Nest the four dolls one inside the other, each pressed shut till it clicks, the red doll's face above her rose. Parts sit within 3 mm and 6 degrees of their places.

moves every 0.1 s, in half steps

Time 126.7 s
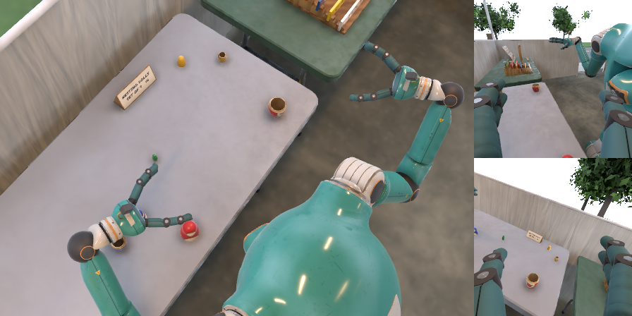C567 R604795442405507532527465589126t500425646i512574647m488574647e643850381 L477806357580508559559506419126t500575645i512426647m488426647e459852276

hold
B500498500
B500491500
B500483500
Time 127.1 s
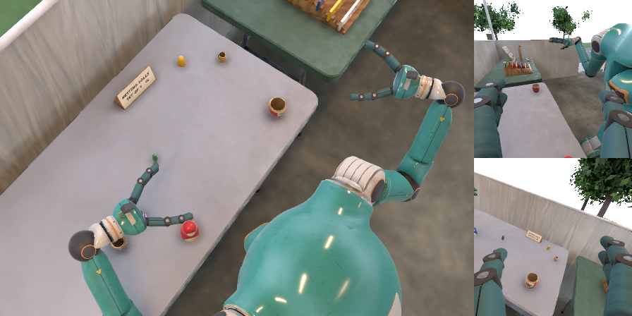C567 R605795443405507532527464589126t500425646i512574647m488574647e644850382 L478806358580507559559506419126t500575645i512426647m488426647e460852277

B500476500
B500471500
B500470500
B500472500
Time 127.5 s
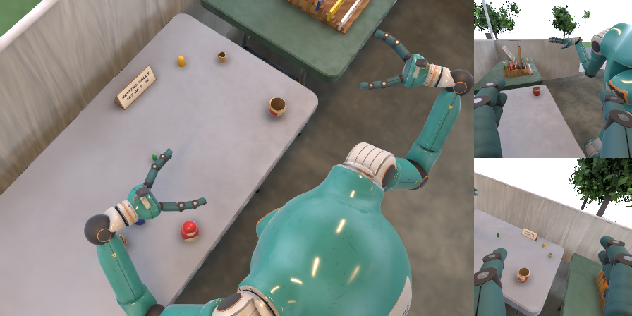C567 R613795453405507532527465589126t500425646i512574647m488574647e651850391 L486806368580508559559506419126t500575645i512426647m488426647e467852286

B500476500
B500482500
B500491500
hold
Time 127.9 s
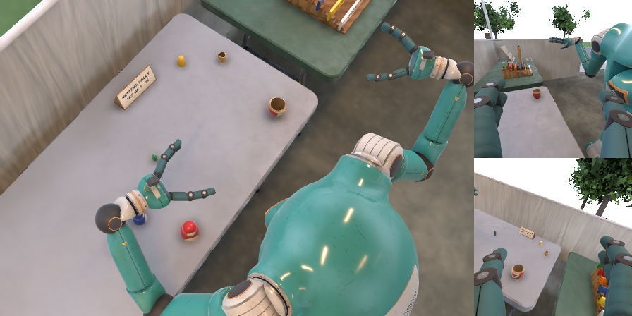C567 R618795459405507532527465590126t500425646i512574647m488574647e656850397 L490806374580508559559506419126t500575645i512426647m488426647e472852292

hold
hold
hold
hold
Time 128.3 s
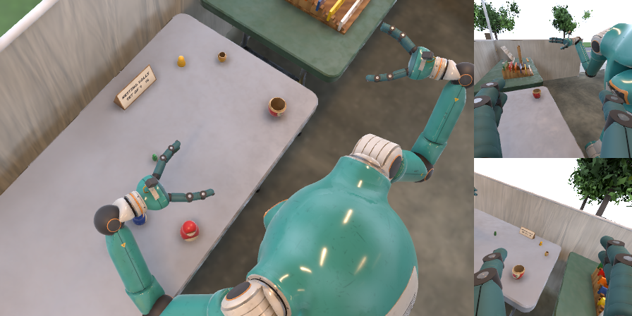C567 R617795458405507532527465589126t500425646i512574647m488574647e656850397 L490806373580507559559506419126t500575645i512426647m488426647e472852292

hold
hold
E508492
E525474
E540458
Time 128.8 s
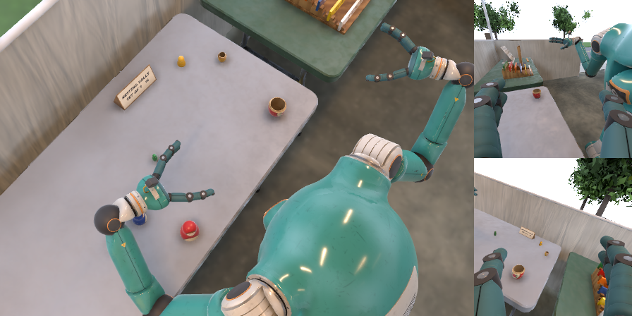C567 R617795458405507532527465589126t500425646i512574647m488574647e656850397 L490806373580508559559506419126t500575645i512426647m488426647e472852292

E540458
hold
hold
hold
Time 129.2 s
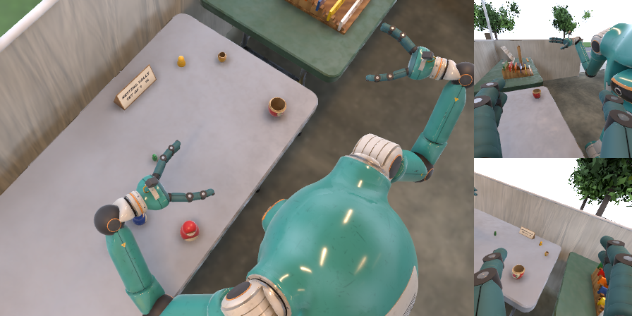C567 R617795458405507532527465589126t500425646i512574647m488574647e656850397 L490806373580507559559506419126t500575645i512426647m488426647e472852292

hold
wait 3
R494502503t500507500i500493500m500493500 Lt500492500i500508500m500508500
R492504506t500512500i500488500m500488500 Lt500488500i500512500m500512500
Rt500511500i500489500m500489500 Lt500489500i500511500m500511500
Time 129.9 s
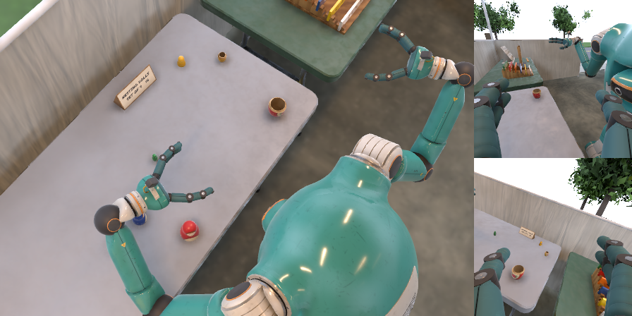C567 R616796459405507532527465589117t500432646i512567647m488567647e656850397 L490806373580507559559506419117t500568646i512434647m488434647e472852292

R499502501t500509499i500490499m500490499 Lt500491500i500511500m500511500
Rt500507500i500489500m500489500 Lt500493500i500511500m500511500
Rt500506500i500489500m500489500 Lt500494500i500511500m500511500
Rt500506500i500488500m500488500 Lt500494500i500511500m500511500
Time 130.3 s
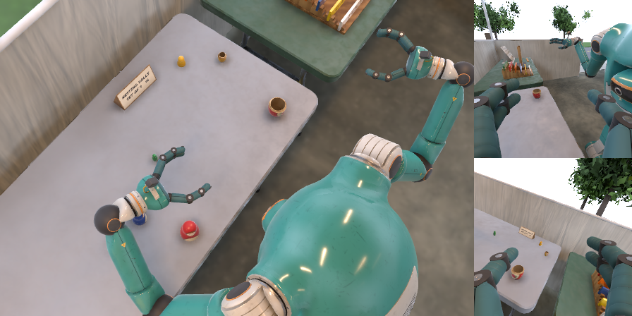C567 R616796459405507532527465589094t500442646i512553647m488553647e656850397 L490806373580507559559506419094t500558646i512447647m488447647e472852292

Rt500507500i500489500m500489500 Lt500494500i500511500m500511500
Rt500507500i500489500m500489500 Lt500493500i500511500m500511500
R497500503t500508500i500488500m500488500 Lt500492500i500511500m500511500
R492504506497498500500t500509500i500488500m500488500 Lt500491500i500505500m500505500
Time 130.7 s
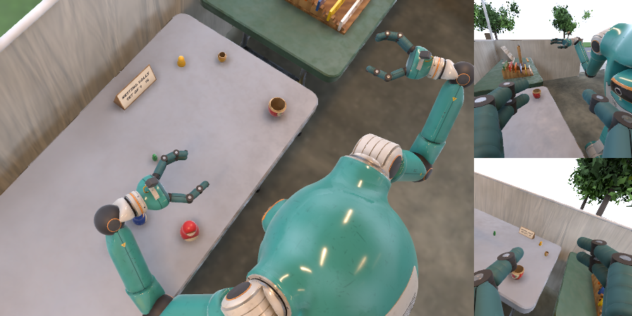C567 R616796459405507532527465589072t500450646i512540647m488540647e655850397 L490806373580507559559506419073t500550646i512460647m488460647e472852292

R484508510496498501500t500509500i500488500m500488500 Lt500491500i500505500m500505500
R476512516493498501500t500509500i500488500m500488500 Lt500491500
R468518521490496501500t500510500i500488500m500488500 Lt500496500i500502500m500502500
R460522523490494501500t500512500i500494500m500494500e480508520 Lt500494499i500508499m500508499
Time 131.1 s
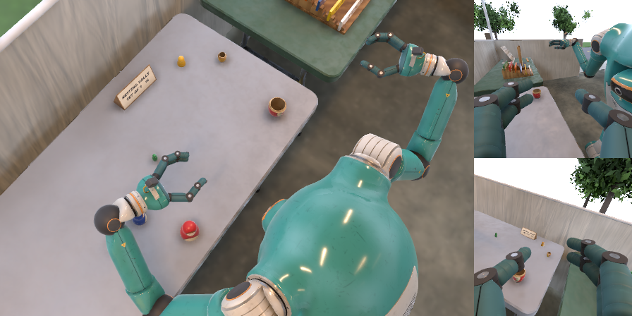C567 R611799462405507529525470592047t500462646i512525647m488525647e654851399 L490806373580507559559506419059t500540646i512464647m488464647e472852292

R452524526489494500500t500512500i500494500m500494500e475510523 Li500501500m500501500
R441528529486494500500t500513500e473510524 Lt500490498i500506499m500506499
R431530530486492500500t500502499i500497499m500497499e472510526 Lt500499500i500497500m500497500
R422534530484490499500t500509497i500491497m500491497e469510528
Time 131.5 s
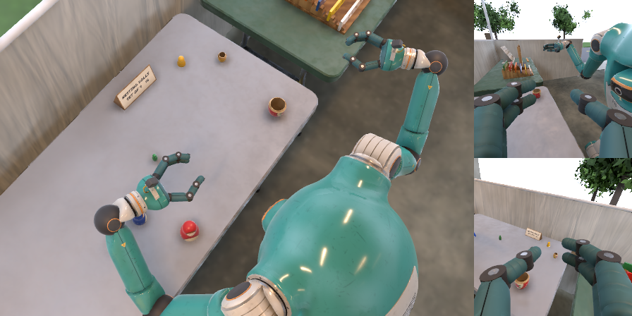C567 R598805468403509522520479596028t500475646i512520647m488520647e648853405 L490806373580508559559506419047t500533645i512468646m488468646e472852292

R414534527483490497500t500505500i500499500m500499500e465510530
R405534522483490497500t500509498i500495499m500495499e461510531
R395536517484488496500t500498501i500503501m500503501e459508533
R387536512484488493500t500499501e455506534
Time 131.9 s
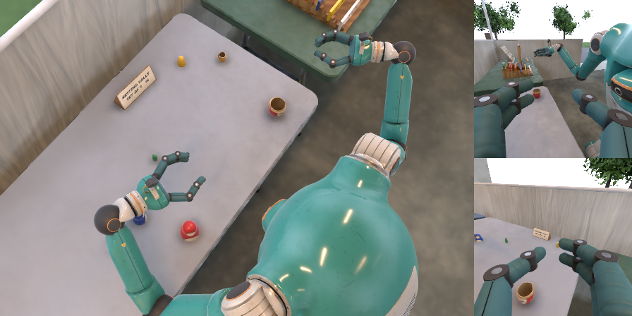C567 R577813473402514512511491599017t500481644i512516646m488516646e639855412 L490806373580508559559506419053t500536645i512465646m488465646e472852292

R380536505486488492500e452504534
R374536496489486489500e449504534
R370536486490486487500t500501500
R370534478491486486500
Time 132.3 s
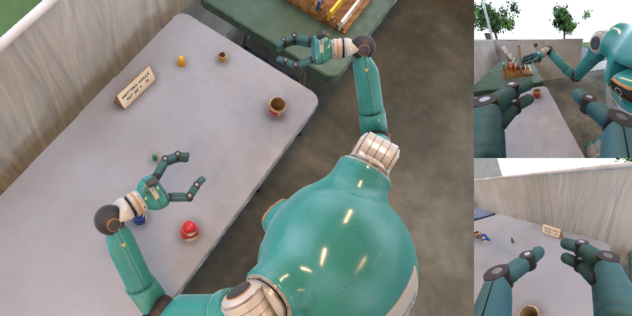C567 R549821471403522500500500600022t500479646i512518646m488518646e628856420 L490806373580508559559506419054t500536645i512465646m488465646e472852292

R370532469494486486500
R371532460497486486500
R374532451500486483500
R378530444503486483500
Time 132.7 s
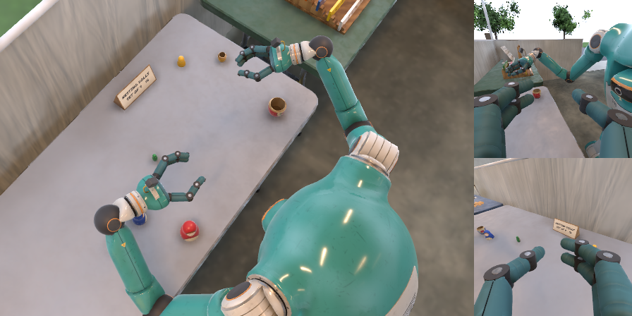C567 R521828462407533488488503599021t500480646i512519646m488519646e616854427 L490806373580508559559506419054t500536645i512465646m488465646e472852292

R384530438506488483500
R394530434508488483500e446484526
R401530430511488486500e451480527
R409530430514488486500e451480524
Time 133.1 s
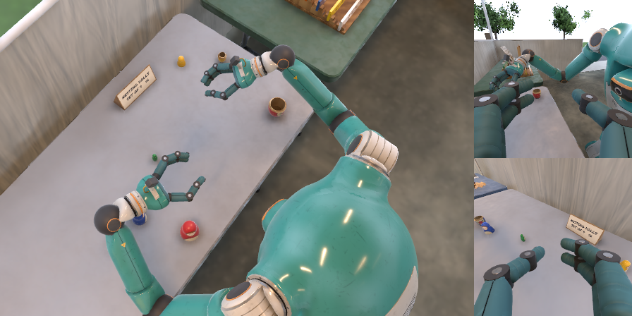C567 R497835448413545481479499598021t500480646i512519646m488519646e603851433 L490806373580508559559506419054t500536645i512465646m488465646e472852292

R418532430517488486500e451480521
R428530431518490487500e452478520
R437532432517490489500e456480519
R446530438518490490500e459478516
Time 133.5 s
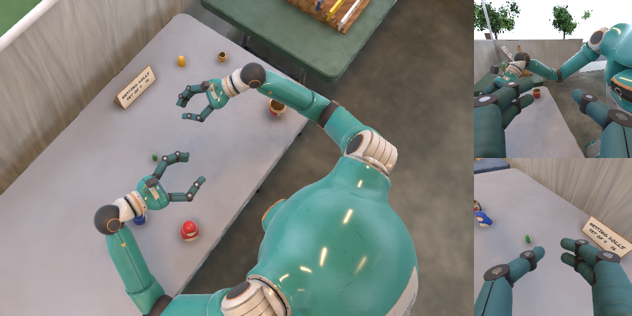C567 R483841434419555481471490595021t500480646i512519646m488519646e593847437 L490806373580507559559506419054t500536645i512465646m488465646e472852292

R454532441520490491500e463478514
R462530445518492493500e468478513
R467530451518492493500e469478511
R472526458518492496500e470478510
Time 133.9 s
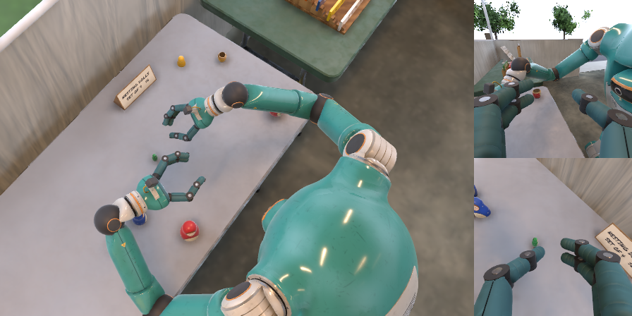C567 R472849421424564485463477590021t500480646i512519646m488519646e585842440 L490806373580508559559506419054t500536645i512465646m488465646e472852292

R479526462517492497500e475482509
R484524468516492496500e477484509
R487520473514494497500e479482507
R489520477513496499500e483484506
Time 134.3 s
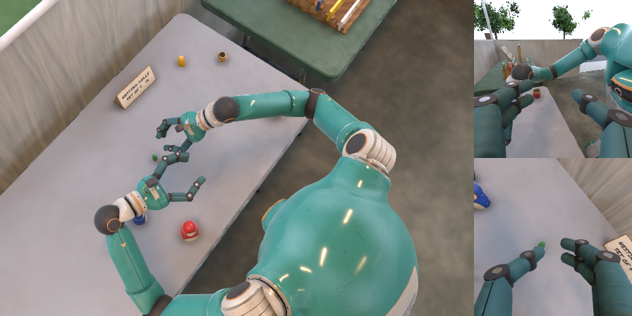C567 R469854414427567488458469585021t500480646i512519646m488519646e580838442 L490806373580507559559506419054t500536645i512465646m488465646e472852292

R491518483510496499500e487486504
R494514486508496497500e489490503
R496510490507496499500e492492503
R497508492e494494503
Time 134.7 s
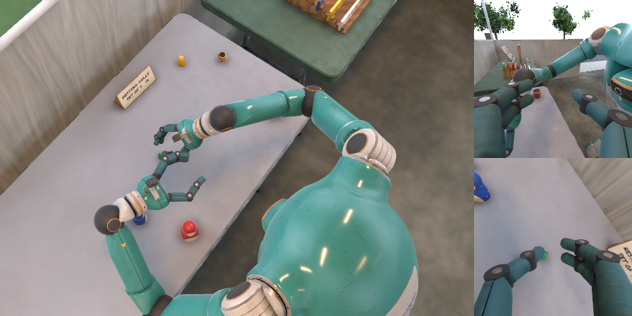C567 R467858410428569492455462581021t500480646i512519646m488519646e577835442 L490806373580507559559506419054t500536645i512465646m488465646e472852292

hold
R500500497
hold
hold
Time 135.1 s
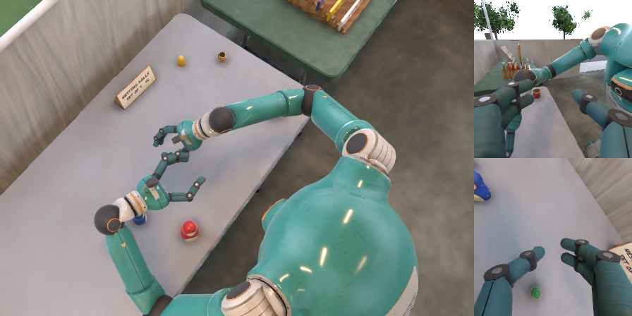C567 R467858410428569492454462581021t500480646i512519646m488519646e577835443 L490806373580507559559506419054t500536645i512465646m488465646e472852292

hold
R503498500
R511488503501500499500
R527476507
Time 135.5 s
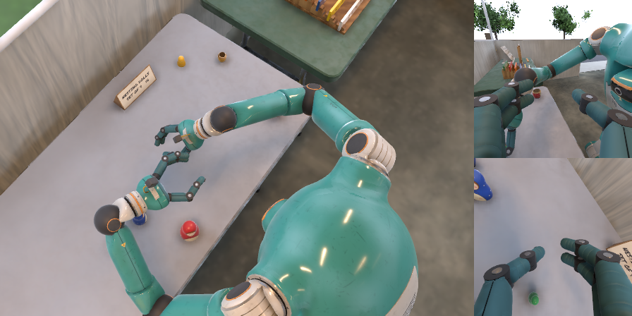C567 R469857410428569492454462580021t500480646i512519646m488519646e577834443 L490806373580507559559506419054t500536645i512465646m488465646e472852292

R551480511
R571496517
R578516518501500499500
R572528515
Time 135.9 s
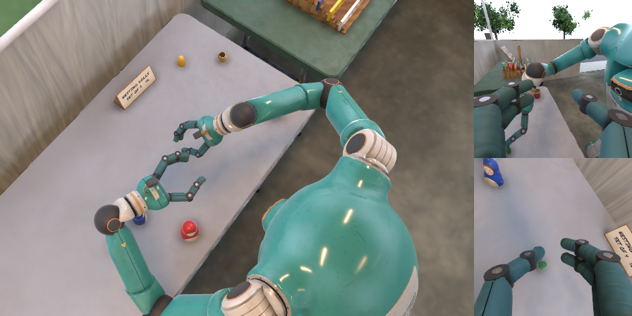C567 R482856413428569492454462580021t500480646i512519646m488519646e590833447 L490806373580507559559506419054t500536645i512465646m488465646e472852292

R554530511
R535526507499500499500
R516514504
R504506501
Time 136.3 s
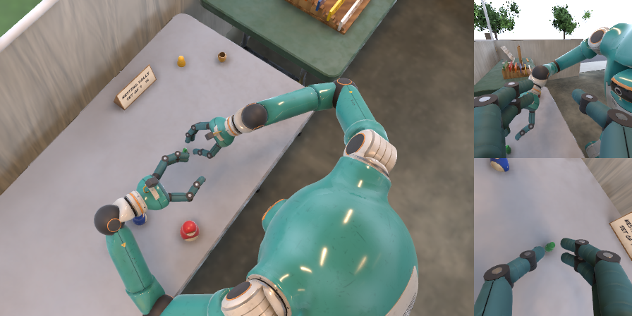C567 R490861415429570492454462580021t500480646i512519646m488519646e600833448 L490806373580507559559506419054t500536645i512465646m488465646e472852292

hold
R500500500
R497502500
R487516499
R476530496
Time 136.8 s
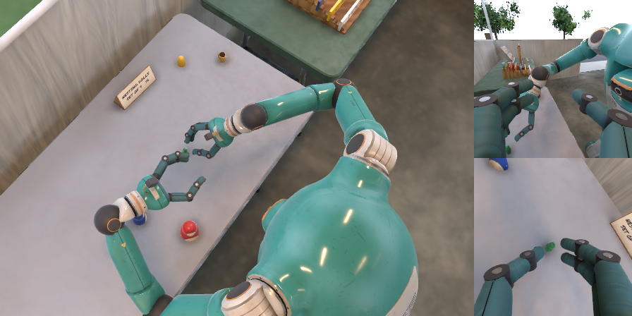C567 R489863415429570492454462581021t500480646i512519646m488519646e600834447 L490806373580508559559506419054t500536645i512465646m488465646e472852292

R473534496
R477528497
R484520499
R490514499
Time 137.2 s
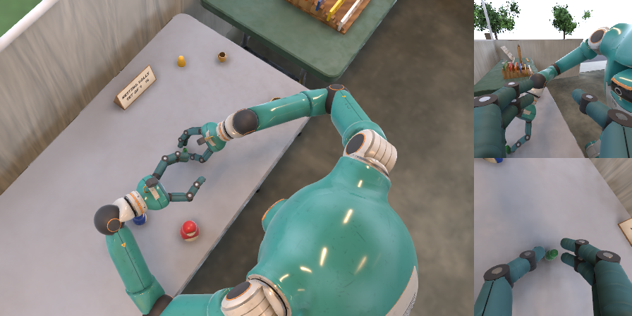C567 R484869414429570492454462580021t500480646i512519646m488519646e596837445 L490806373580508559559506419054t500536645i512465646m488465646e472852292

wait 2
R500500500
hold
Rt500504500i500497500m500497500
Rt500505500i500496500m500496500
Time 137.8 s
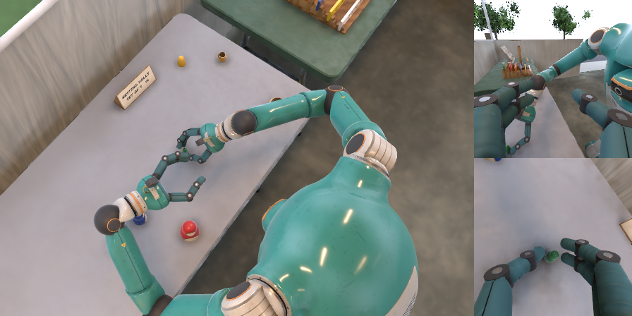C567 R484870414429570492454462580020t500481645i512518646m488518646e595838445 L490806373580508559559506419054t500536645i512465646m488465646e472852292

Rt500505500i500496500m500496500
Rt500505500i500496500m500496500
Rt500505500i500496500m500496500
Rt500505500i500496500m500496500
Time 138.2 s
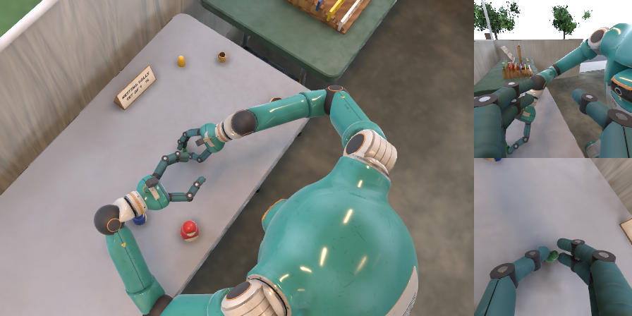C567 R484870414429570492454462580009t500487646i512513646m488513646e595838445 L490806373580507559559506419054t500536645i512465646m488465646e472852292

Rt500505500i500496500m500496500
Rt500499500i500496500m500501500
Rt500499499i500496500
Ri500496500
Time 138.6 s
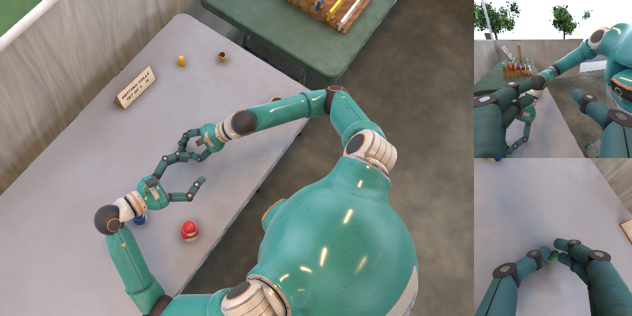C567 R484870414429570492454462580006t500488646i512509646m488514647e595838445 L490806373580507559559506419054t500536645i512465646m488465646e472852292

Ri500495500
Rt500503499i500499499m500497499
Rt500504499
hold
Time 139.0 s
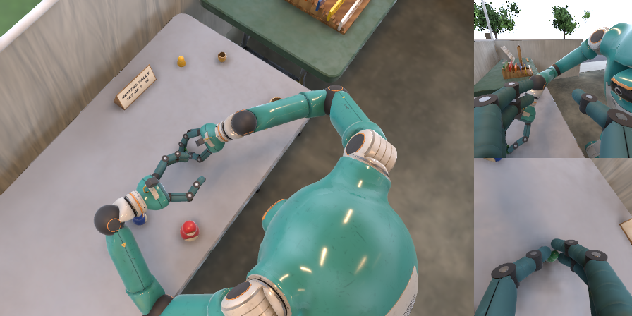C567 R484870414429570492454462580003t500489645i512506646m488514647e595838445 L490806373580507559559506419054t500536645i512465646m488465646e472852292

Rm500497499
hold
hold
R503482514500504500500
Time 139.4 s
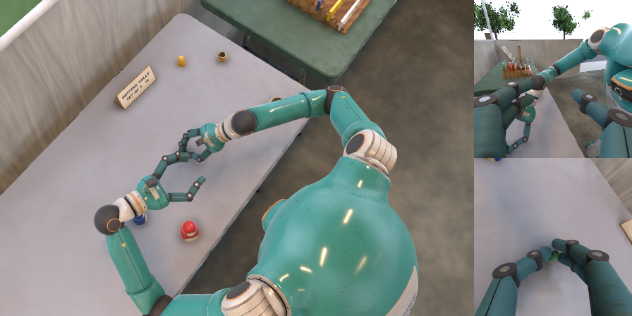C567 R484870414429570492454462581003t500489645i512507645m488514647e595838445 L490806373580507559559506419054t500536645i512465646m488465646e472852292

R509466534500508500500
R514462562500514500500
R520468582500522500500
R523474596500526500500
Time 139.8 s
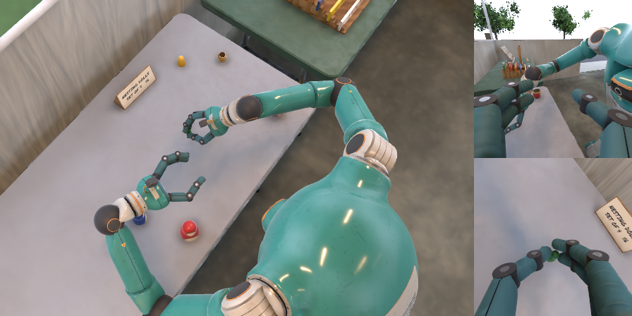C567 R487862429429570502465462586003t500489645i512507645m488514647e600832448 L490806373580507559559506419054t500536645i512465646m488465646e472852292

R523480599500526500500
R523484599500526500500e531482508
R523486599500526500500e527486507
R523488599500526500500
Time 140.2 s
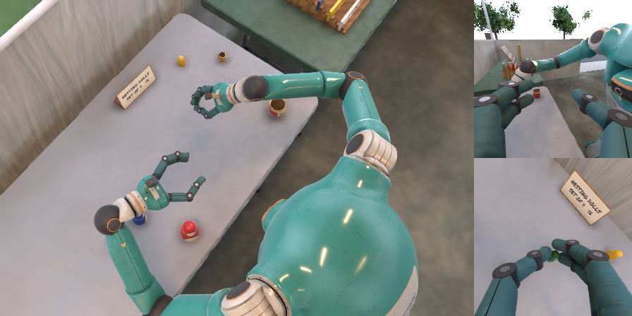C567 R492859451430570515483463591003t500489645i512507645m488514647e606828451 L490806373580507559559506419054t500536645i512465646m488465646e472852292

R523490599501526501500
R523492602501526501500
R523496599500526500500
R524494600500528500500
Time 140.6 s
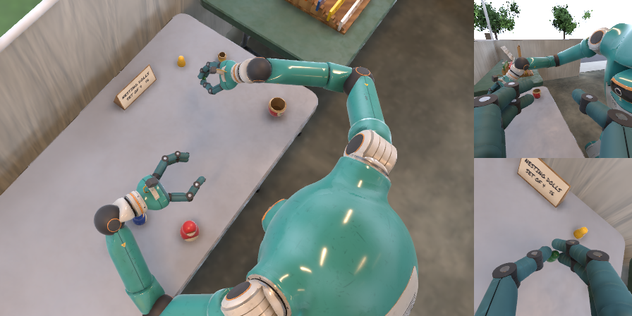C567 R497858474435570529501463593003t500489645i512507645m488514647e610824452 L490806373580508559559506419054t500536645i512465646m488465646e472852292

R523496599500528500500
R522498600501526501500
R522500595503524500500
R517502576501520499500
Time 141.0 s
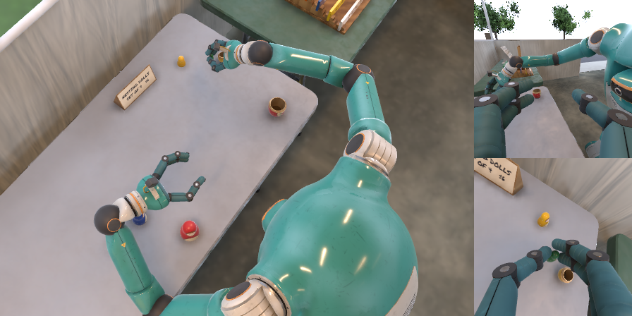C567 R502857495441570541518462591003t500489645i512507645m488514647e610822453 L490806373580508559559506419054t500536645i512465646m488465646e472852292

R512502554500514500500
R507504527500508500500
hold
R500500500
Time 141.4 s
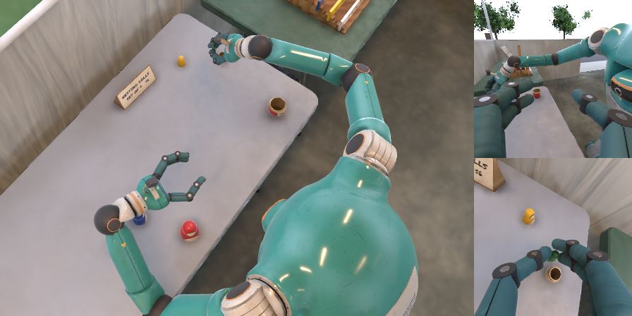C567 R503858500443570543523462590003t500489645i512507645m488514647e608821453 L490806373580508559559506419054t500536645i512465646m488465646e472852292

hold
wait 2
R520506508
R538512515
R537514514
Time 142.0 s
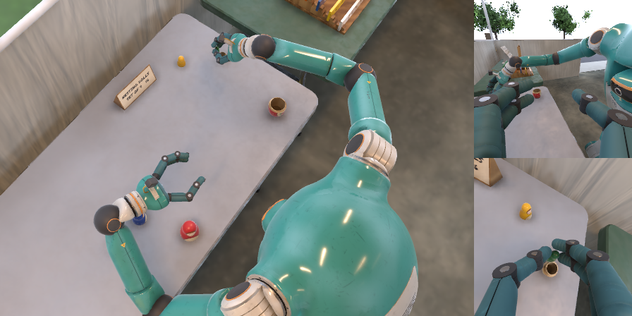C567 R507859502443570544523462590003t500489645i512507645m488514647e612821453 L490806373580507559559506419054t500536645i512465646m488465646e472852292

R524514510
R510516504
R504520501e501514493
R500524500
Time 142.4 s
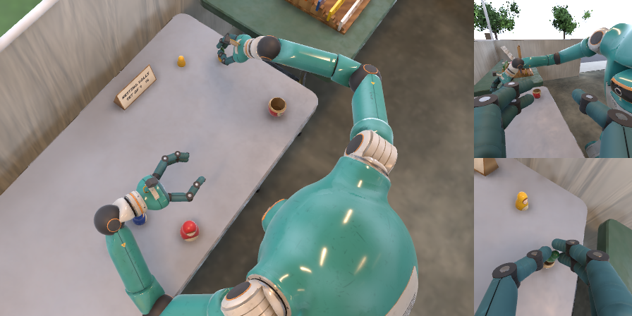C567 R511863503443570544523462590003t500489645i512507645m488514647e615822452 L490806373580507559559506419054t500536645i512465646m488465646e472852292

R500526500
R500522500
R500514500
hold
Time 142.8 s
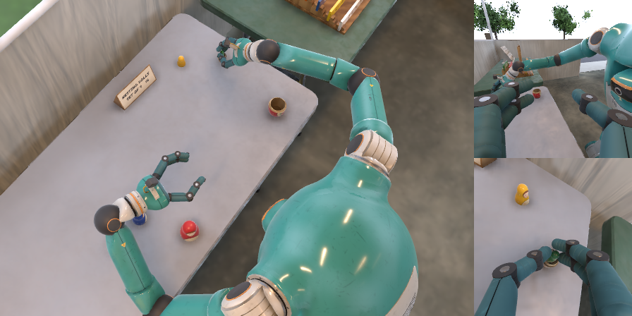C567 R511867503443570544523462590003t500489645i512507645m488514647e614824451 L490806373580507559559506419054t500536645i512465646m488465646e472852292

hold
hold
R500498500t500501500m500498500 L487500484497492503500
Rt500499500m500499500 L473502465496484507500
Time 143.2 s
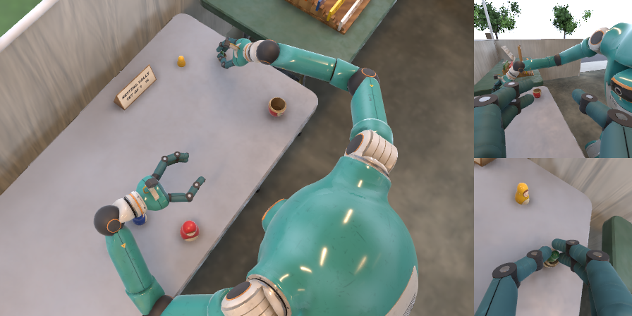C567 R511867503443570544523462590004t500489645i512507645m488514647e614824451 L489806372579509561561506421054t500536645i512465646m488465646e472852290

R500494500t500498500i500502500m500502500 L460504446496476510500
R501492499t500497500i500503500m500503500 L452506438493472510500
R501482499t500496500i500505500m500505500 L447508434489470511500
R501472499t500492500i500511501m500508500 L446510432489468511500
